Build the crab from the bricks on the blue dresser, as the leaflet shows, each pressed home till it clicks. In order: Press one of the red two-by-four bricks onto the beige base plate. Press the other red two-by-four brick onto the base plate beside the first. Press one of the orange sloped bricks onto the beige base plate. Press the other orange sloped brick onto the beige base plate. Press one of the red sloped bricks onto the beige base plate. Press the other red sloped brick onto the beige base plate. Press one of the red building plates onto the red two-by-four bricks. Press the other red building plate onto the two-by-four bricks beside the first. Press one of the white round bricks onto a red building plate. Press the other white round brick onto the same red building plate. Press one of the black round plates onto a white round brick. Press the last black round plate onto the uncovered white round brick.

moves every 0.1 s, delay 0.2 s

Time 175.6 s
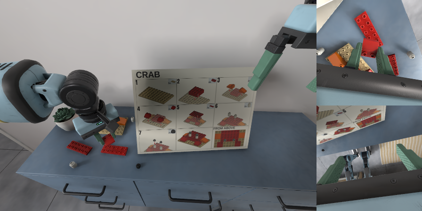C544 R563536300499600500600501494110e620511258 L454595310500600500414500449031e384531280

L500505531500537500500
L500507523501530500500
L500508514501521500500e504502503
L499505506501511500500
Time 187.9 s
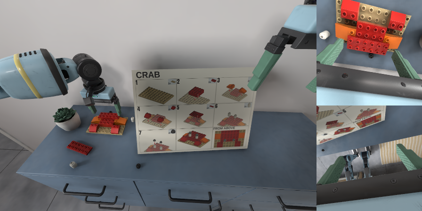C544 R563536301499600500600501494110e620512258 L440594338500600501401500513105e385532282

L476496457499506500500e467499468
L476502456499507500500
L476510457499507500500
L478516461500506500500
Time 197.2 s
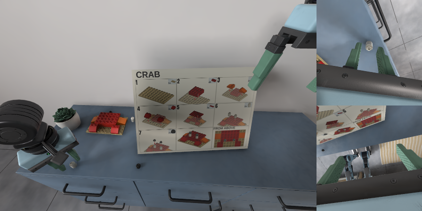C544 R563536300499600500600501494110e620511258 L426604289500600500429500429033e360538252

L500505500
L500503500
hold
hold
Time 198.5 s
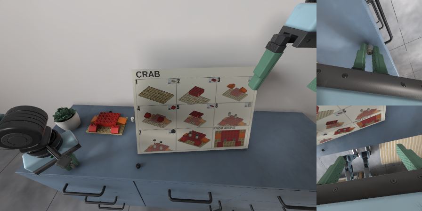C544 R563536300499600500600501494110e620511258 L426607289500600500430499429014e360539252

L509473542500479500500
L512482553500476500500e523486536
L513492558500475500500e528488537
L513499559501476500500
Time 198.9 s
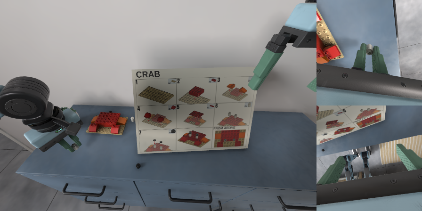C544 R563536300499600500600501494110e620511258 L429594302500600500449500414014e363535258

L513504557501477500500
L510508544501481500500
L506510528501487500500
L502508513501494500500
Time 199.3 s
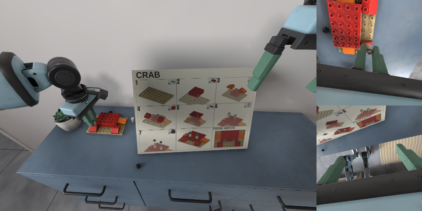C544 R563536301499600500600501494110e620511258 L434595327500600499483499401014e377532274

L500503504
hold
hold
L500503500
L500506500
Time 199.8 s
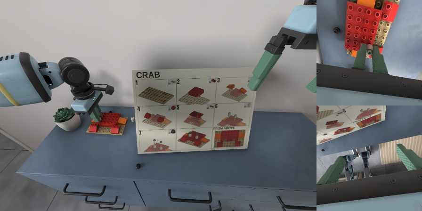C544 R563536301499600500600501494110e620511258 L435597332500600500491500400014e381534279

L500506501
L500504501
hold
hold
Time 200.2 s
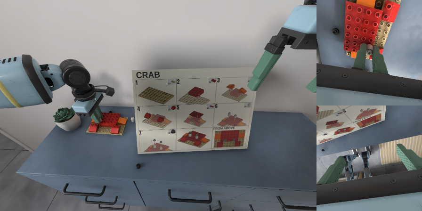C544 R563536301499600500600501494110e620511258 L435599332500600500491500400014e381535279

L500500500
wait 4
L501501499
hold
hold
hold
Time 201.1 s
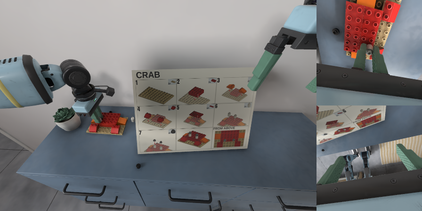C544 R563536301499600500600501494110e620511258 L435599332500600500491500400014e381535279

hold
L499501500
Le499497499
L500501499
hold
L501501499
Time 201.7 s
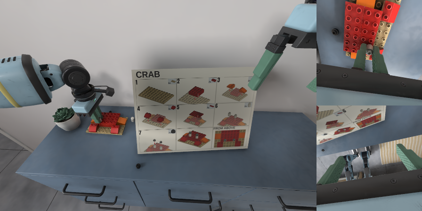C544 R563536300499600500600501494110e620511258 L435599332500600500491500400014e381534279

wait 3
L500502500
L500504500
L500505500
L500505500
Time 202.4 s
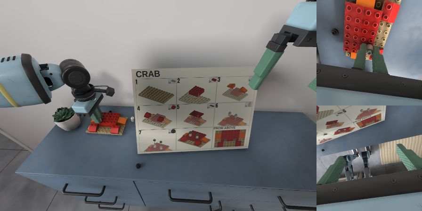C544 R563535300499600500600501494110e620511258 L436599332500600500491500400014e381533279

hold
hold
L500502500
L500501500
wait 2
L500501500500500500510
hold
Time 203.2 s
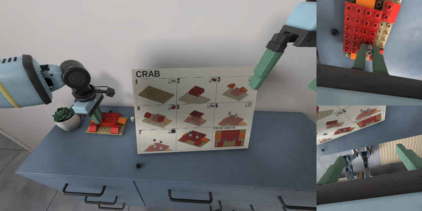C544 R563535300499600500600501494110e620511258 L436599332500600500491500400014e381534279

hold
hold
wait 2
L500490500
L503482501500499499503
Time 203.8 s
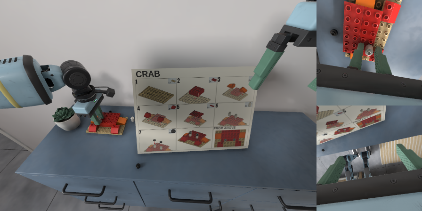C544 R563535300499600500600501494110e620511258 L436600332500600500491500400024e381534279

L517479504500494496500
L533482507500490492505e514492510
L543489510500488490500
L548497512501487489500
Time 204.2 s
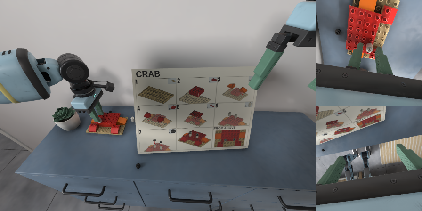C544 R563535300499600500600501494110e620511258 L439594332502600500495500400027e382532280

L549506512501486488500
L545509512502487489500e519508513
L532513508502490491500e512507508
L517515504501493494500
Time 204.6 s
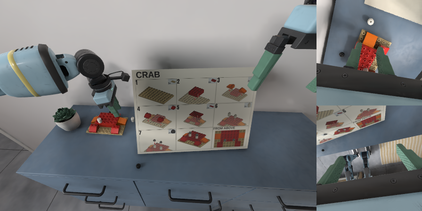C544 R563536300499600500600501494110e620511258 L459592337518598503515500401032e391533286

L506511501501496497500
hold
hold
hold
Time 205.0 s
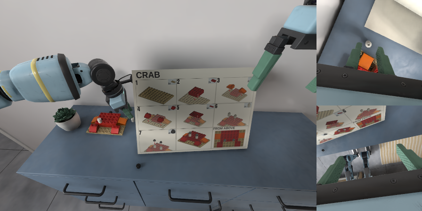C544 R563536301499600500600501494110e620511258 L468598340526596507526500403032e394537288

L500509501
L500517501
L500519500
L499516500
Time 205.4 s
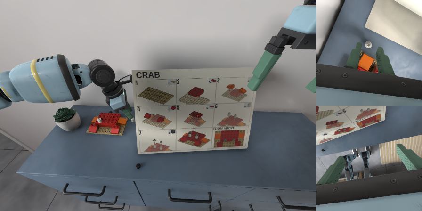C544 R563536301499600500600501494110e620511258 L468599340526596507526500403032e394537288

L500513500
L500508501
L500505500
hold
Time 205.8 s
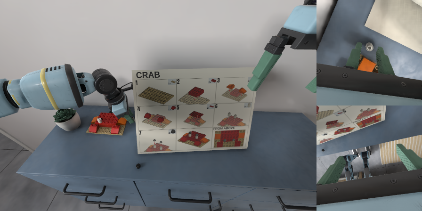C544 R563536301499600500600501494110e620511258 L468606340526596507526500403032e395541288

hold
L500500500500500500468
hold
hold
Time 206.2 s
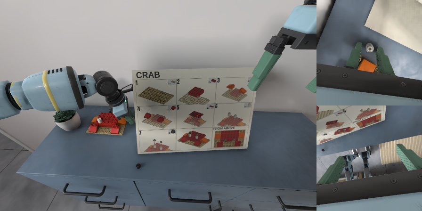C544 R563536301499600500600501494110e620511258 L468608340526596507526500403032e395542289

hold
hold
hold
L500491500
L500481500
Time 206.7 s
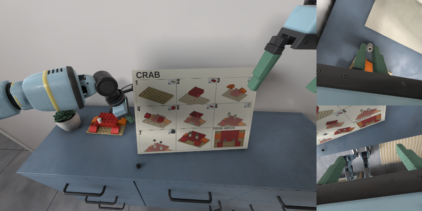C544 R563536301499600500600501494110e620511258 L468608340526596507526500403015e395542289

L500472500e499485499
L496469498500498500500e496482497
L482475492500489500500
L467485485499481499500
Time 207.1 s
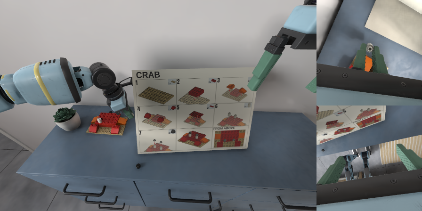C544 R563536300499600500600501494110e620511258 L467597339526596508527501404015e393536288

L459495482499478499500
L459502482500478500500
L470509487500483501500e478500480
L483512492499488500500
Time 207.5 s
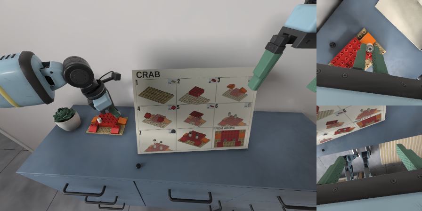C544 R563536300499600500600501494110e620511258 L454593333524596515552500415015e383534280

L493509497499494500500
hold
hold
L500499500
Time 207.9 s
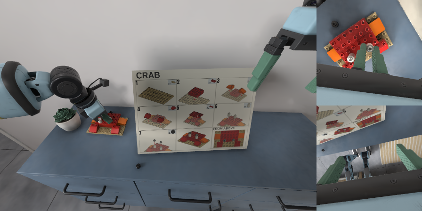C544 R563537301499600500600501494110e620512258 L447597331521596517564500423015e376535274

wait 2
L500502500
L500505500
L499506500
L500504500
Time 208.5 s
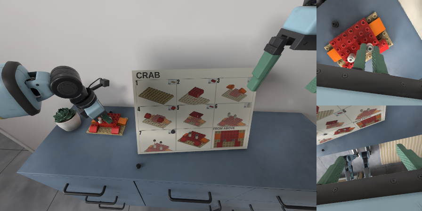C544 R563537301499600500600501494110e620512258 L447598331521596517564500423015e376536274

hold
hold
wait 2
L500501500
hold
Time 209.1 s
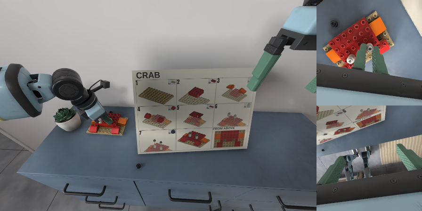C544 R563537301499600500600501494110e620512258 L447599331521596517564500423015e376536274

hold
L500501500
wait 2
L500502500
L500504500
L500505500
L500505500
hold
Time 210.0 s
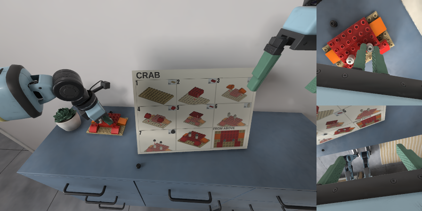C544 R563537301499600500600501494110e620512258 L447600331521596517564500423015e376537274

hold
L500502500500500500500
L500501500
hold
L500500500
hold
hold
L500500500500500500510
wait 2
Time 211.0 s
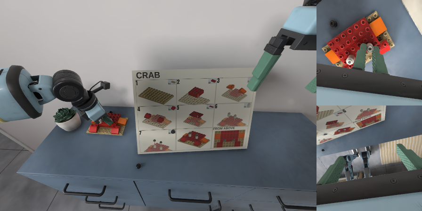C544 R563537301499600500600501494110e620512258 L447600331521596518564500423018e375537274

hold
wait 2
L500489500
L502479497500498501503
Re500501500 L515479482497490503500e507485505
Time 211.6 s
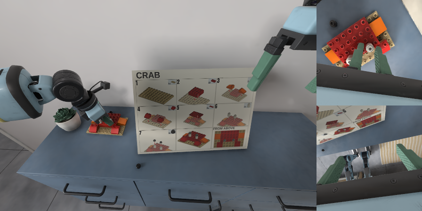C544 R563537301499600500600501494110e620512258 L447598330521596518564500423025e375536274

L529486466495483504504e514481512
L536492459494479505500
L537496457493478505500
L537500456493478504500
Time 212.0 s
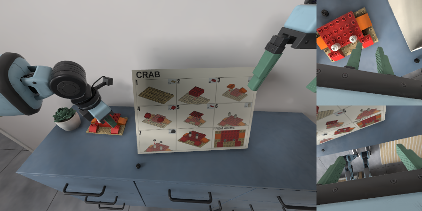C544 R563536300499600500600501494110e620511258 L455591320514598517577500436031e378530276

L537503456492478503500
L537506456492478503500e540492522
L536510458492479502503e540495520
L526514470493483501500e530503515
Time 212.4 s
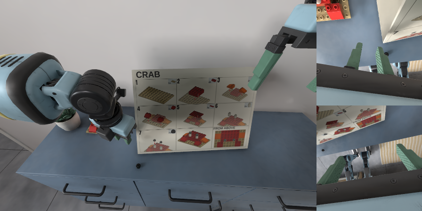C544 R563536300499600500600501494110e620511258 L471591301503600509594500465031e392526285

L515516482495488500500e519507510
L506510492498493500500
L502503497499498500500
hold
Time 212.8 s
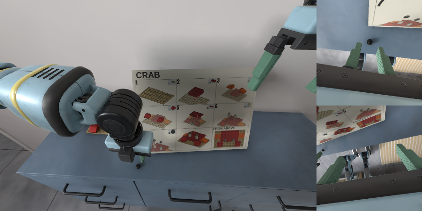C544 R563536300499600500600501494110e620511258 L481597290500600500599500486034e406526292

hold
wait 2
L499511499
L499521498
L500523498
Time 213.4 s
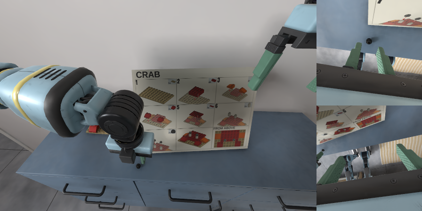C544 R563536300499600500600501494110e620511258 L481598289500600500599500487034e406527292

L500519499
L500514500
L500510500
L500506500
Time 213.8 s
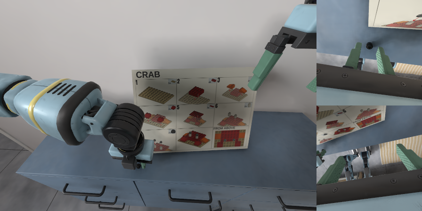C544 R563536300499600500600501494110e620511258 L481606289500600500599500487034e407532293

L500503500
hold
hold
L500500500500500500467
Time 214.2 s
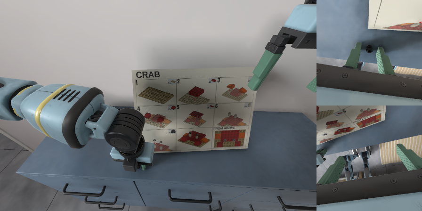C544 R563536300499600500600501494110e620511258 L481609289500600500599500487034e407534294

hold
hold
hold
hold
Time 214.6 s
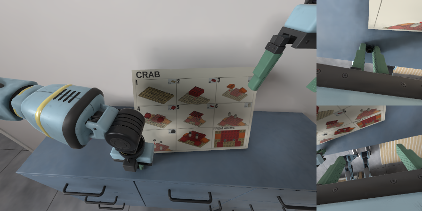C544 R563536300499600500600501494110e620511258 L481609289500600500599500487015e407534294

hold
L500487501
L498474502e495482496
L493462508e490476493
L487456515500499500500e483476488
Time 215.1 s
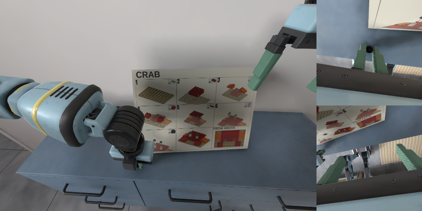C544 R563536300499600500600501494110e620511258 L481605289500600500599500487015e407533293

L479461525
L473471534500499500500
L469483540500499500500
L466492542500499501500
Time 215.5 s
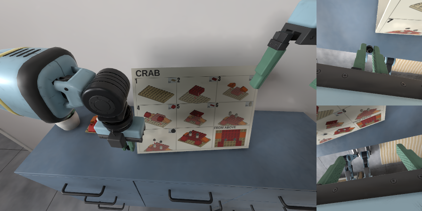C544 R563534300499600500600501494110e620511258 L474587297500600500599500488015e400522288

L465499543500499501500e484505492
L466503543e487504493
L466509542501499500500e491508496
L469515538e493511498
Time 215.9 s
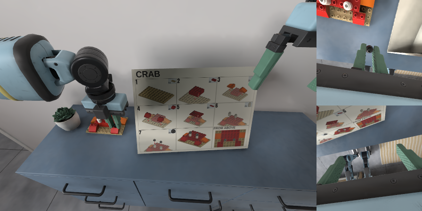C544 R563536300499600500600501494110e620512258 L459585316500600500599500489015e391525284

L478517528501499500500
L488519515
L496512506
hold
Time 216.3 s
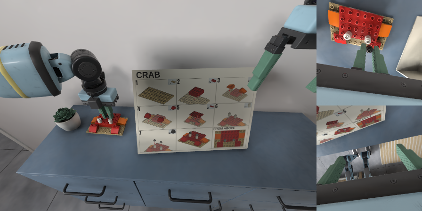C544 R563536301499600500600501494110e620511258 L448592330500600500600500491015e388529283

hold
L500500499
hold
L500503500
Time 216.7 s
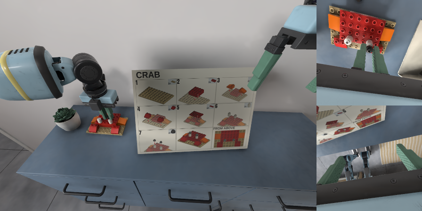C544 R563536300499600500600501494110e620511258 L447594331500600500600500491015e388530283

L501505500
L500505499
L500504499
hold
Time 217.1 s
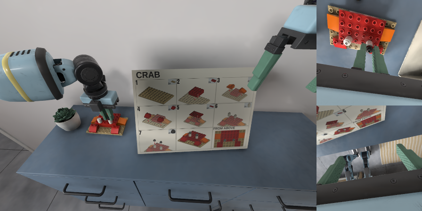C544 R563536300499600500600501494110e620511258 L448595331500600500600500491015e388531283

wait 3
L500501501
hold
L500501501
hold
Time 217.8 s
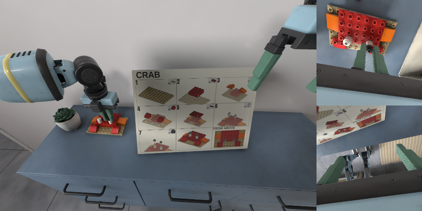C544 R563536301499600500600501494110e620511258 L447596331500600500600500491015e388531283

hold
L500502500
L500504500
L500505500
L500505500
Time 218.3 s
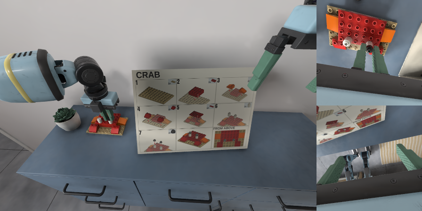C544 R563536301499600500600501494110e620511258 L447596331500600500600500491015e388531284

L500504500
hold
L499502500
L499501500
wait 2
L500500500500500500510
hold
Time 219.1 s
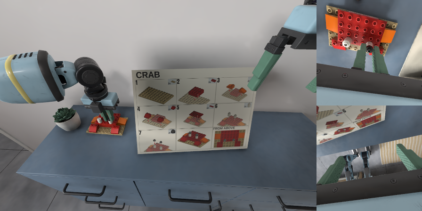C544 R563536301499600500600501494110e620511258 L447597331500600500600500491015e388532284

hold
L500500500
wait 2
L499490502
L497481506500500500506
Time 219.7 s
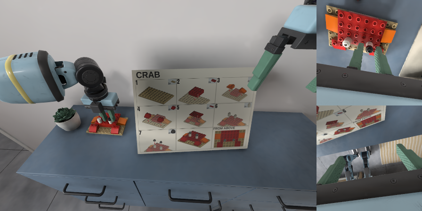C544 R563536300499600500600501494110e620511258 L447597331500600500600500491025e388532283

L491481522500501500500e506492503
L485490538499502500503e515495509
L483501545
L484511542500502500500
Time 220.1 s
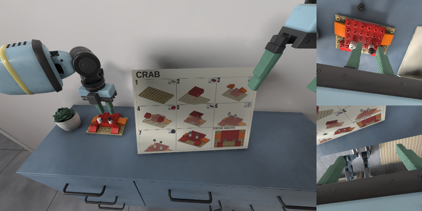C544 R563536300499600500600501494110e620511258 L444590338500600500599500490034e389529284

L488519528501502501500
L494520514
L498513505
hold
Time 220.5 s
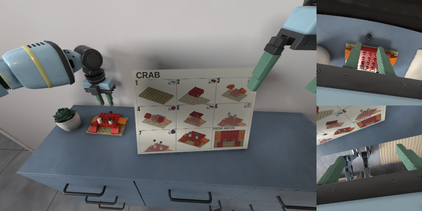C544 R563537301499600500600501494110e620512258 L439597353500600500599500487034e397534289

L500501500
hold
hold
hold
L500510500
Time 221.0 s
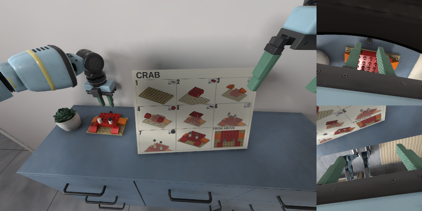C544 R563536301499600500600501494110e620512258 L438598353500600500599500487034e397535289

L500520499
L500523499
L500520500
L501514501e502503501
